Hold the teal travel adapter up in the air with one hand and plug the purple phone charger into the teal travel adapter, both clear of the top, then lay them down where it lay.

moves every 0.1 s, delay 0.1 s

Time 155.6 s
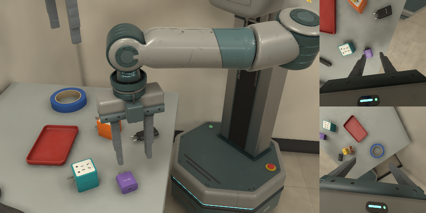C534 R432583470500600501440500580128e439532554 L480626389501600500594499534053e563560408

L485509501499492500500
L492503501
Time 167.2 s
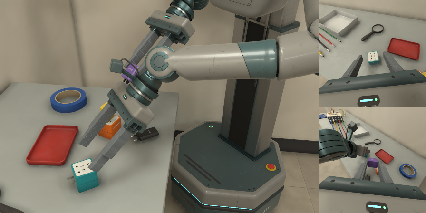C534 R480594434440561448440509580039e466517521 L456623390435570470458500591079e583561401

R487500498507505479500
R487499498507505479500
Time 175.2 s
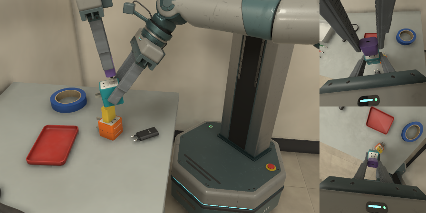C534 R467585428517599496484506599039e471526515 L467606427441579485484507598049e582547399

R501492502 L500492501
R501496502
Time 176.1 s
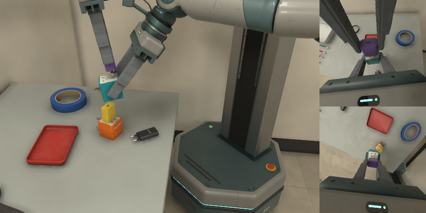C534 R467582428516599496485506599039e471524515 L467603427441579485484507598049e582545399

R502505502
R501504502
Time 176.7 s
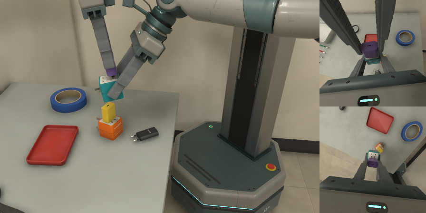C534 R468585428516599496485506599039e471526515 L467603427441579485484507598049e582545399

R502505503
hold
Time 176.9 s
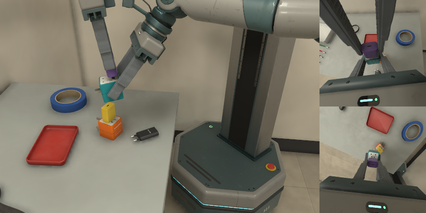C534 R468585428516599496485506599039e470526515 L467603427441580485484507598049e582545399

hold
hold
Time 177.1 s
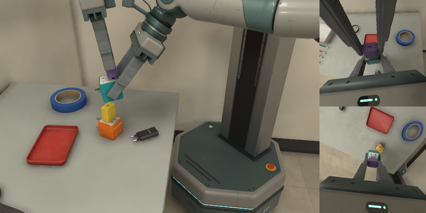C534 R468586428516599496485506599039e470526515 L467603427441580485484507598049e582545399

hold
R502503503 L500496502
R502505503 L500495502
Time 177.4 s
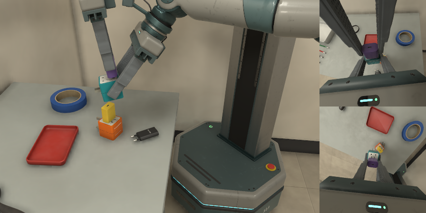C534 R468586428516599496485506599039e470526515 L467603427441579485484507598049e582545399

R502507503 L500494502
R502508502 L500493502
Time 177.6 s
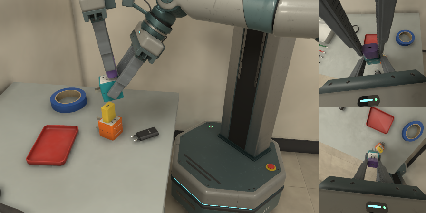C534 R468586428516599496485506599039e470527516 L467603427442580485484507598049e582545399

R502510502 L499492502
R503511502 L499491502
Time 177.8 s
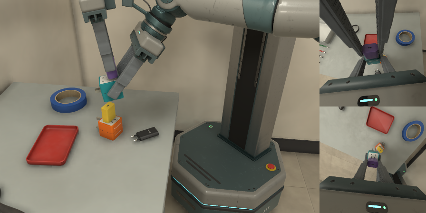C534 R468586428516599496485506599039e470527515 L467603427442580485484507598049e582545399

R503511502 L499490502499500502500
R503512503
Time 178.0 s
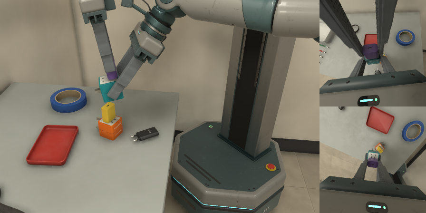C534 R468587428516599496485506599039e470527515 L467603427442580485484507598049e582545399

R503512503
R503513502
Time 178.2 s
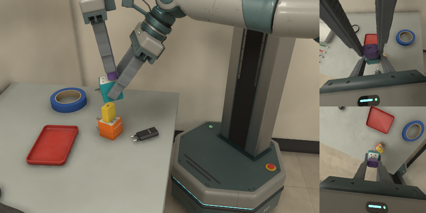C534 R468587428516599496485506599039e470527515 L467603427442580485484507598049e582545399

L500489502
hold
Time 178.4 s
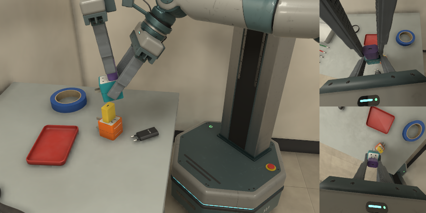C534 R468588428516599496485506599039e470528516 L467603427442580485484507598049e582545399

R502507503 L500491502
R502504503 L500492502
R501501503 L500495502500500501500
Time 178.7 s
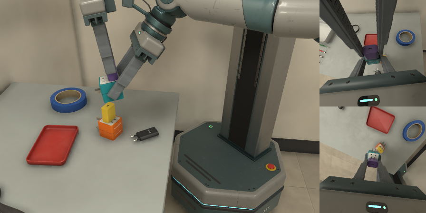C534 R468588428516599496485506599039e470528515 L467603426442580485484507598049e582545399

R501499503 L500497502
R501498503 L501500502
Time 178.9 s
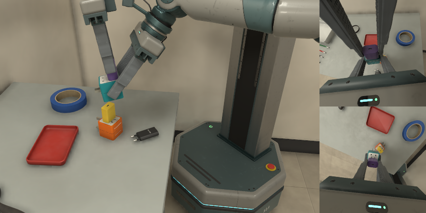C534 R468587428515599496485506599039e470527515 L467602427441579485484507598049e582545399

R501498503 L501501501
R501498503 L501502501
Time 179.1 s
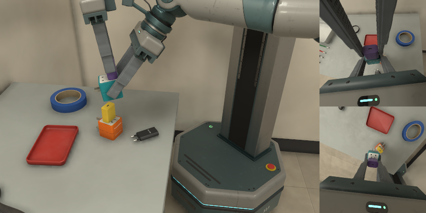C534 R468587428515599496485506599039e470527515 L467602427441579485484507598049e582545399

hold
hold
R501499503 L501501502
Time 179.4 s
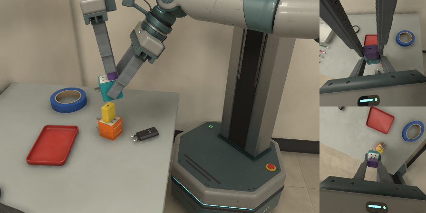C534 R468587428515599496485506599039e470527515 L467602427441579485484507598049e582546399

R501500503500500500527 L501500502
hold
hold
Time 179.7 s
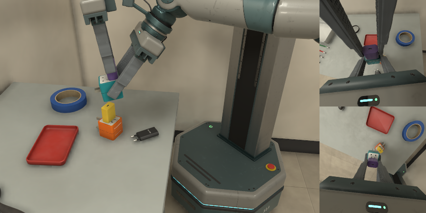C534 R468588428515599496485506599041e470527516 L467603427441579485484507598049e582546399

L500498501
R501497502
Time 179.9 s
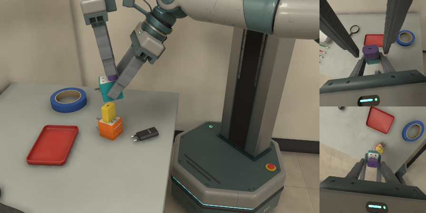C534 R468588428515599496485506599066e470527516 L467603427441579485484507598049e582546399

R499487503
R497474503
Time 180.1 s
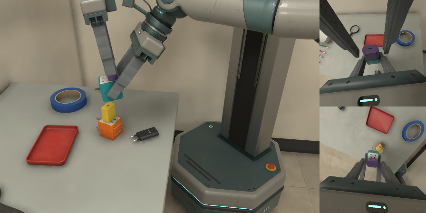C534 R468587428515599496485506599066e470527516 L467603427441579485484507598049e582546399

R495460504 L501498502
R495453504 L503499502
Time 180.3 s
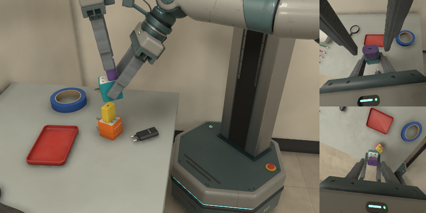C534 R467582428515599496485506599066e470525515 L467603426441579485484507598049e582546399

R496456504 L512501504
R497465504 L521505504
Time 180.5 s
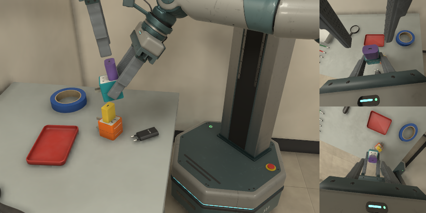C534 R466572429515599496485506599066e474519514 L468603427441579485484507598049e583546399

R499478504 L528511497500498501500
L526517487500496502500e528509496
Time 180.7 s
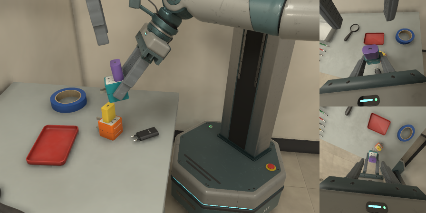C534 R465568429515599496485506599066e476517513 L471604427441579485483507598049e585546398

R500497503 L509521473500493503500
L488522461500492504500
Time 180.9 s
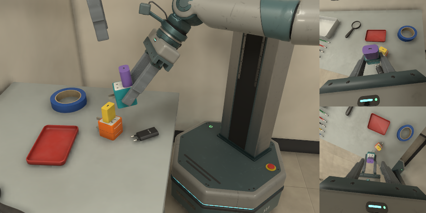C534 R465566429515599496485506599066e477516513 L476607424440578483480506598049e591548398

L473521454500491504500
L467520452500490505500
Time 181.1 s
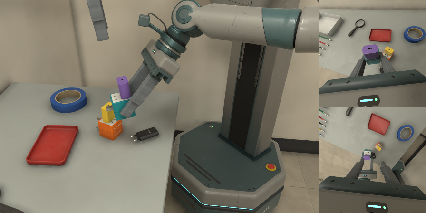C534 R465567429515599496485506599066e477516513 L473612416439577480475505597049e592551398

L466519452500490506500e481516505
L468519454500491507500
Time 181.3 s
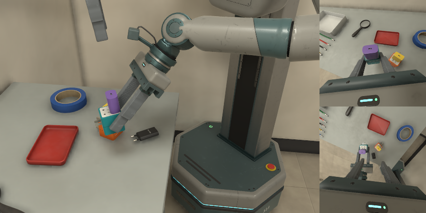C534 R465567429515599496485506599066e477516513 L466616408439576477469504595049e589554398

L472517460499492506500
L477517468499493505500
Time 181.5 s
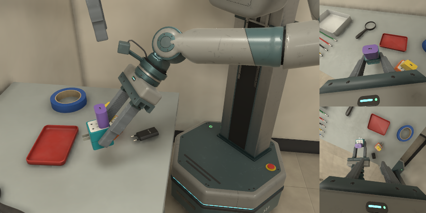C534 R465567429515599496485506599066e477516513 L460620399437573474464502593049e586556399

L482516476499495504500
L486516483500496503500
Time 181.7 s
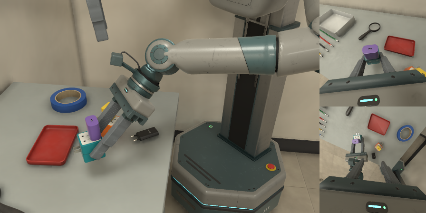C534 R465567429515599496485506599066e477516513 L456623393436572471460501592049e583559400

L490517487
L493520491500498502500
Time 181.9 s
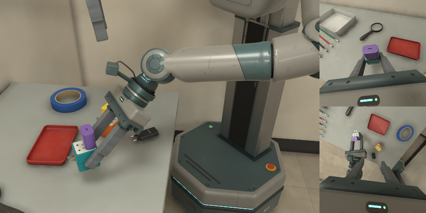C534 R465567429515599496485506599066e477516513 L454626390436571470458500591049e581562402

L496522495e492513505
L499523499
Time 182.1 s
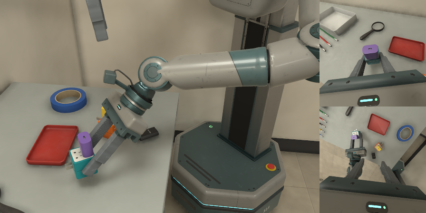C534 R465567429515599496485506599066e477516513 L452630389436570470457500590049e579565402

L500522501
L501520502
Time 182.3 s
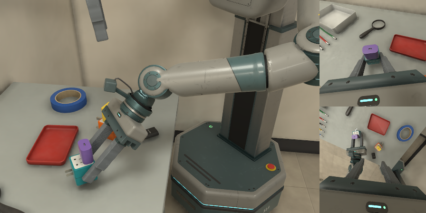C534 R465567429515599496485506599066e477516513 L452635388435570470457500590049e578567403

L500513502
L500506502499500500530
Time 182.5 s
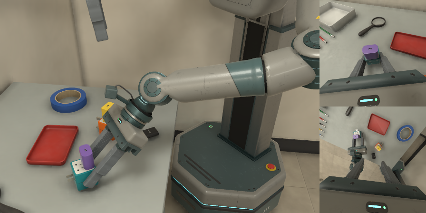C534 R465567429515599496485506599066e477516513 L452639388435570470457500590049e578569404

hold
hold
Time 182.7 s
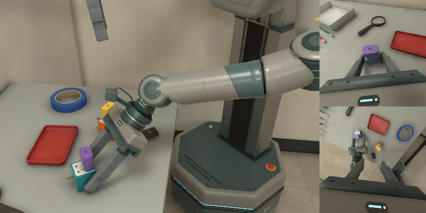C534 R465567429515599496485506599066e477516513 L452640388435570469457500590079e578570404

L501499501
L501497501
L503488502
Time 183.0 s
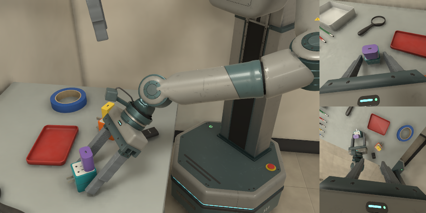C534 R465567429515599496485506599066e477516513 L452640388435570469457500590079e578570404

L506475504
L509460506e510477492
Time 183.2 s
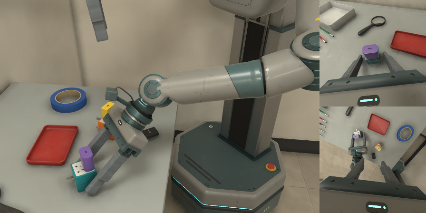C534 R465567429515599496485506599066e477516513 L452638388435570469457501590079e579569404

L512448508
L515442509
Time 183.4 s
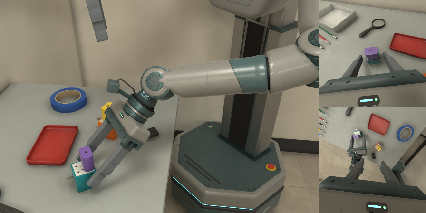C534 R465567429515599496485506599066e477516513 L454633389435570469457501590079e580567403

L516440510
L517442510e513471493
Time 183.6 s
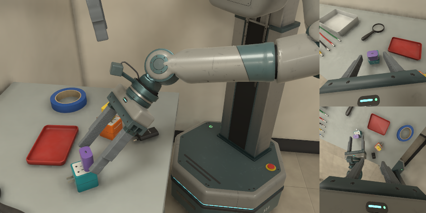C534 R465567429515599496485506599066e477516513 L457620391435569469457501590079e585559400

L515445509e512471494
L513455508
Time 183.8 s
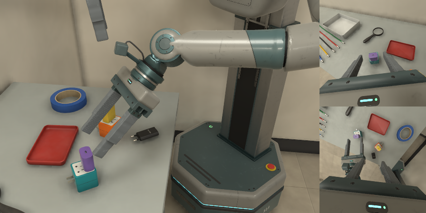C534 R465567429515599496485506599066e477516513 L459612392435569469457501590079e587556399

L510466506
L506480505
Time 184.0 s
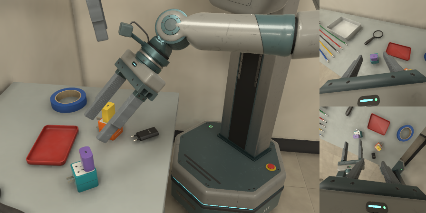C534 R465567429515599496485506599066e477516513 L462603393435569469457501590079e589551398

hold
hold
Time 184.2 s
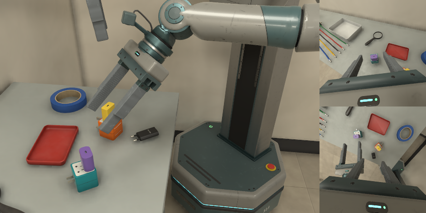C534 R465567429515599496485506599066e477516513 L463599394435570469457500590079e590549398

L500498501
hold
hold
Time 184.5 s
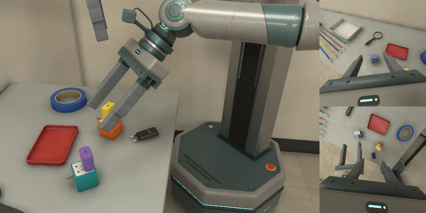C534 R465567429515599496485506599066e477516513 L463599394435570469457500590079e590549398

hold
R501499504
hold
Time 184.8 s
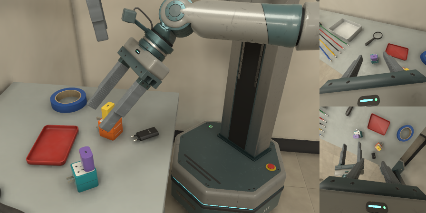C534 R465567429515599496485506599066e477516513 L463599394435570469457500590079e590549398

hold
hold
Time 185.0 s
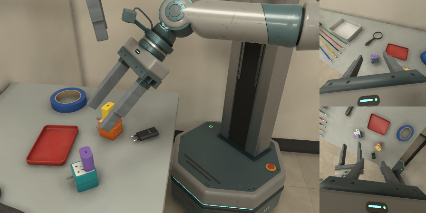C534 R465567429515599496485506599066e477516513 L463599394435570469457500590079e590549398

hold
hold
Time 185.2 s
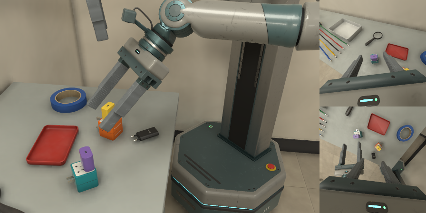C534 R465567429515599496485506599066e477516513 L463599394435570469457500590079e590549398

hold
hold
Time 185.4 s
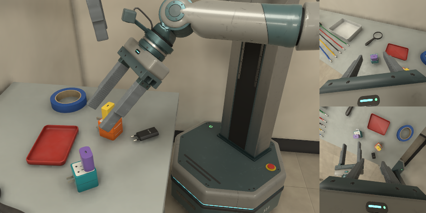C534 R465567429515599496485506599066e477516513 L463599394435570469457500590079e590549398

hold
hold
